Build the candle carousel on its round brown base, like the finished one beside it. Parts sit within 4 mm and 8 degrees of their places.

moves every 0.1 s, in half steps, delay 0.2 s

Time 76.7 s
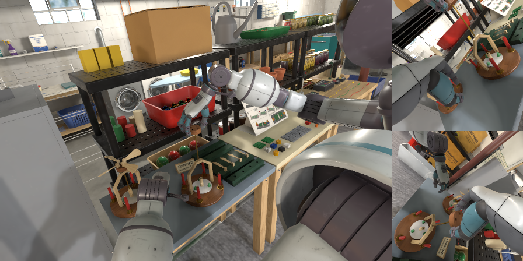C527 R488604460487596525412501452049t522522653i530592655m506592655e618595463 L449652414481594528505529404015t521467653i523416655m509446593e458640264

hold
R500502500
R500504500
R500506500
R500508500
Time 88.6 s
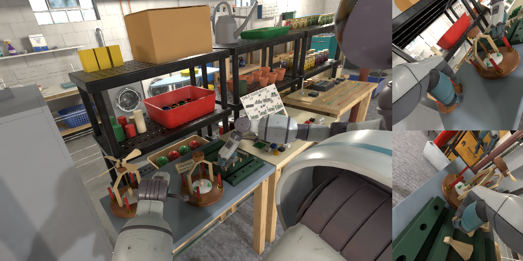C527 R522679488486598518421500439000t522546653i525574654m509554588e647625451 L449652414481594528505529404015t521467653i523416655m509446593e458640264

R489436492500518500500m500500496
R482426487500530500500
R478422482502538501500m500500496
R472424477502540501500
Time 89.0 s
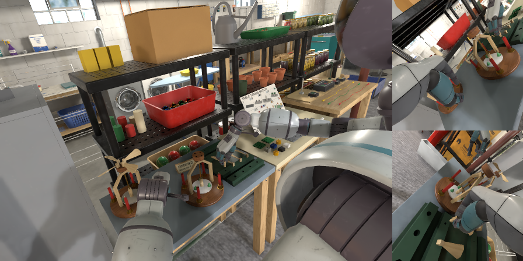C527 R520666487489598519414500448000t521547652i525574654m509554583e649620453 L449652414481594528505529404015t521467653i523416655m509446593e458640264

R469426475502540501500
R464426474502540501500m500501498
R463430473502542501500
R461430472502542501500
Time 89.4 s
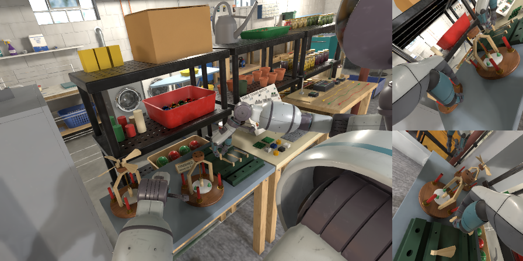C527 R514651482495597523403501475000t521547652i525574654m509555580e648617455 L449652413481594528505529404015t521467653i523416655m509446593e458640264

R460432469502540501500
R459432468502540501500
R456434469502542501500
R454436467502542501500e430480509
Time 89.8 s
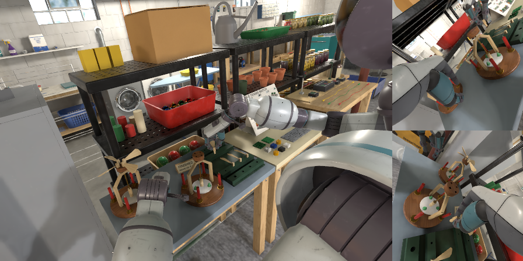C527 R506637476501597524400500503000t521547652i525574654m509555579e640615457 L449652413481594528505529404015t521467653i523416655m509446593e458640264

R452440464503540500500
R452442464503540500500
R452454464503540500500
R454466467503538500500
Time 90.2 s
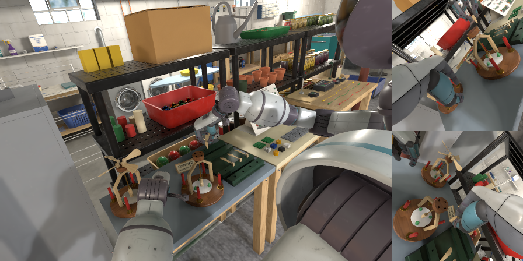C527 R496623469508597524407499535000t521547652i525574654m509555579e624611458 L449652413481594528505529404015t521467653i523416655m509446593e458640264

R467494477501528498500t503510497i501491497
R482520487500516500500
R493530495
R498524499502502501500
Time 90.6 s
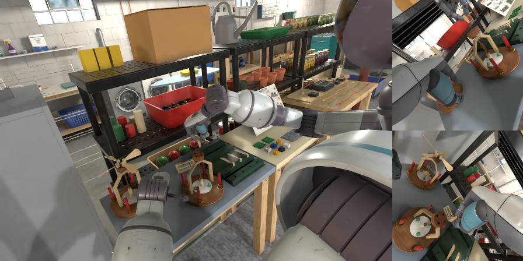C527 R490622464512597523414499551000t522546653i525574654m509555579e612610456 L449652413481594528505529404015t521467653i523416655m509446593e458640264

hold
R501506498
hold
hold
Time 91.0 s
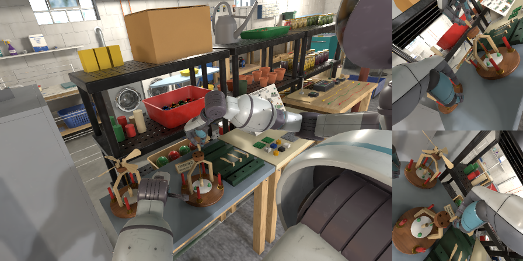C527 R490625464512597523414498552000t522546653i524574654m509555579e612612455 L449652414481594528505529404015t521467653i523416655m509446593e458640264

R501506498502504501500
R502510497504510505500
R502514497
R503510500
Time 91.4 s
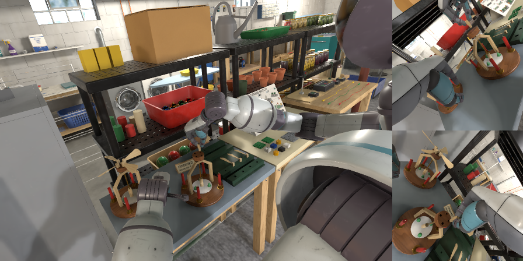C527 R490626464511596524416497554000t522546653i524574654m509555579e612613455 L449652414481594528505529404015t521467653i523416655m509446593e458640264

R502510501
R500510500
R498508499
hold
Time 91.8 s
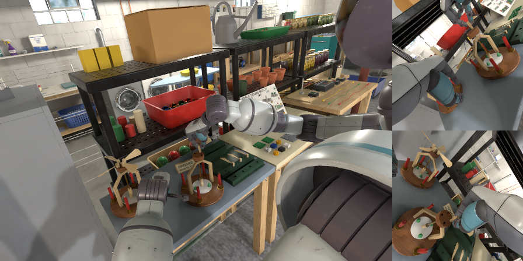C527 R491628464511596524417496555000t522546653i524574654m509555579e613615454 L449652414481594528505529404015t521467653i523416655m509446593e458640264

R500500500
hold
hold
hold
R500512500
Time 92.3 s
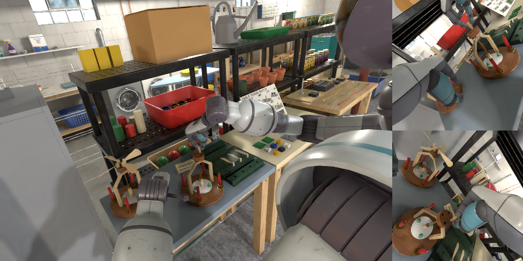C527 R490629464511596524417496555000t522546653i524574654m509555579e613615454 L449652413481594528505529404015t521467653i523416655m509446593e458640264

R500522500t502507498i501493498e506504499
R500520500t500502499i500498499
R500508500t500499500i500501500
R500502500
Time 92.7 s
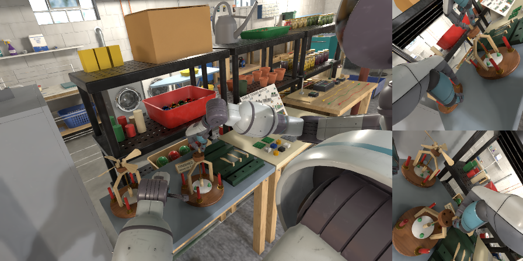C527 R490632464511596524417496555000t522546653i524574654m509555579e614616454 L449652413481594528505529404015t521467653i523416655m509446593e458640264

Rt500499500i500501500
Rt500499500i500501500
Rt500497500i499503500
hold
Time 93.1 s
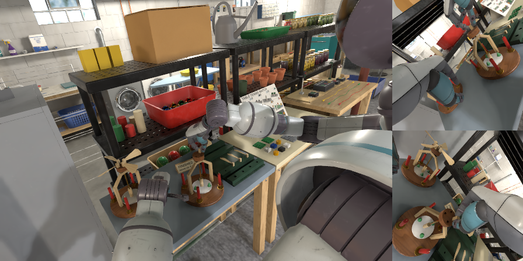C527 R490632464511596524417496555001t522544653i524576654m509555579e614616454 L449652413481594528505529404015t521467653i523416655m509446593e458640264

Rt500496500m500499503
Rt500495500i500501500m500499506
Rm500499505
Rm500500508
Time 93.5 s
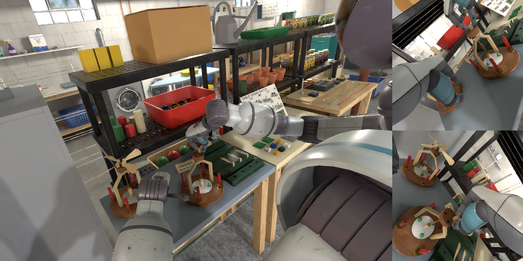C527 R490632464511596524417496555006t522540653i523579654m509554582e614616454 L449652413481594528505529404015t521467653i523416655m509446593e458640264

R500492500t500498501i500500501
R500476500m500500506
R503464502500498500500i500501500m500500504
R511462508501492498500
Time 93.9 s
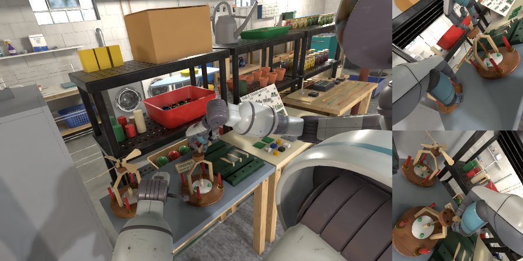C527 R490630464511596524417496555009t521537653i524579655m509554590e614615454 L449652414481594528505529404015t521467653i523416655m509446593e458640264

R529466521500482497500m500500502
R551468539498470499500
R569474554497464500500
R581486562497460500500e610478517
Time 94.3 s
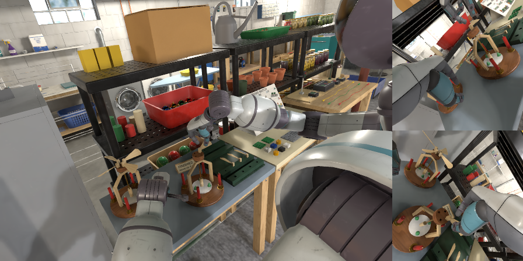C527 R495623468509596526411497545010t521537654i524580655m509554593e620611457 L449652413481594528505529404015t521467653i523416655m509446593e458640264

R582500564497458498500
R581516562497458498500
R576530559497458498500
R573548557498458499500
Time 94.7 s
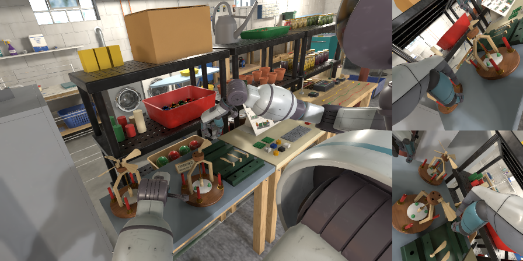C527 R511622480503596526402498518010t521537654i524580655m509554593e642608460 L449652414481594528505529404015t521467653i523416655m509446593e458640264

R566558552498460499500
R558572546496460499500
R549580538496460499500
R540590531497458498500
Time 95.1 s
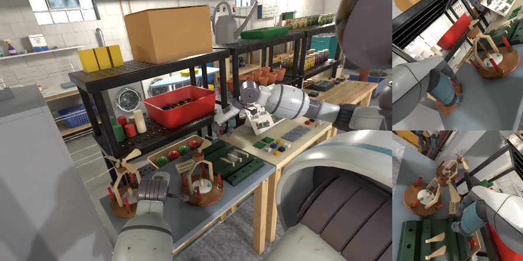C527 R526635491495597524401499485010t521537654i524580655m509554593e657609457 L449652413481594528505529404015t521467653i523416655m509446593e458640264

R531592525500458497500
R523596519500460497500
R518598516498460499500
R513600509498460499500e479524492
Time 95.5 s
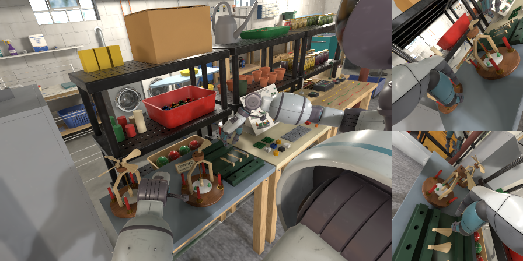C527 R531652496490597522408500461010t521537654i524580655m509554593e660614454 L449652413481594528505529404015t521467653i523416655m509446593e458640264

R509596509498466499500
R505592503500478497500
R503582500500490497500
R500558500
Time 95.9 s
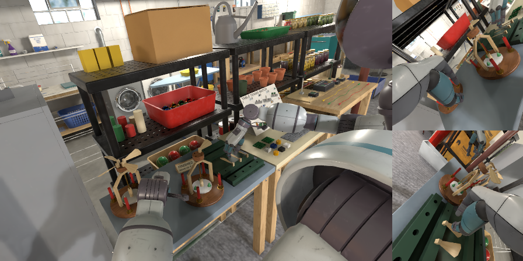C527 R533672497486598517420499440010t521537654i524580655m509554593e655620452 L449652414481594528505529404015t522467653i523416655m509446593e458640264

R500534500
R500514500
hold
hold
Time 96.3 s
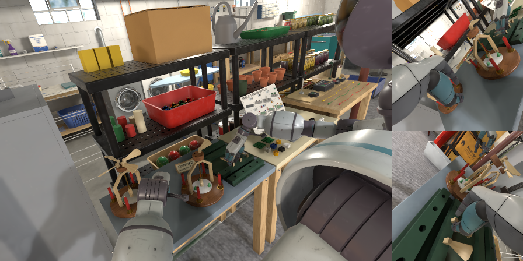C527 R533680497487598517420500439010t521537654i524580655m509554593e654623450 L449652414481594528505529404015t521467653i523416655m509446593e458640264

R502504501t500505499i500498500
R502508501t500507499i500497500
Rt500506500
Rt500504500i500496500
Rt500503500
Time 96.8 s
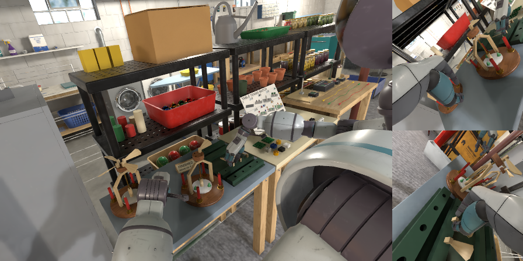C527 R533681497487598517420500439004t521541653i524578655m509554593e654623450 L449652413481594528505529404015t521467653i523416655m509446593e458640264

Rt500504500i500496500
Rt500504500i501496500
Rt500500499i500501500
Rt500504498i500496499m500500499
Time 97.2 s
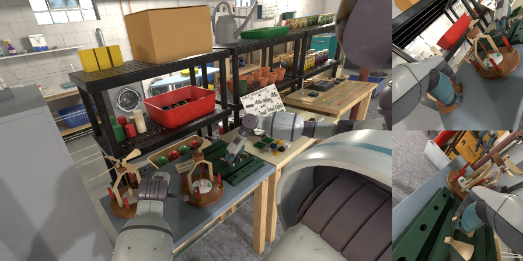C527 R533681497487598517420500440000t522544653i524575655m509554593e654623450 L449652413481594528505529404015t521467653i523416655m509446593e458640264

Rt501508497i501492497m500500496
Rt501511497i502489497
R500498500m500500496
R500488500m500500496
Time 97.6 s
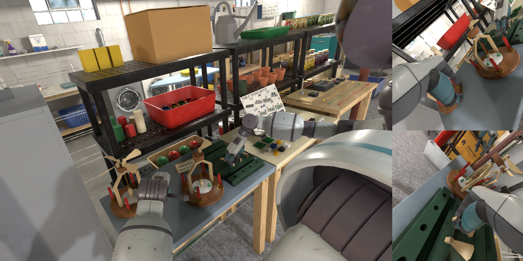C527 R533681497487598517420500440000t522545653i524573654m509554590e654623450 L449652414481594528505529404015t521467653i523416655m509446593e458640264

R500474500m500500496
R499456502500498500500m500500496
R498442499m500500496
R493422495502494501500e502468518
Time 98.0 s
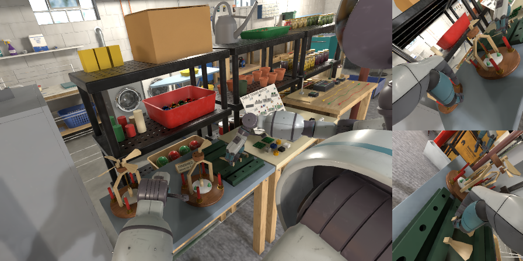C527 R533678497487598517420500440000t522546653i524573655m509554586e654622451 L449652414481594528505529404015t521467653i523416655m509446593e458640264

R489404492502490501500m500500496e497460522
R479392485500488500500e485458524
R470392481500488500500e474462523
R460398474500488500500t502510497m500501498e465466522
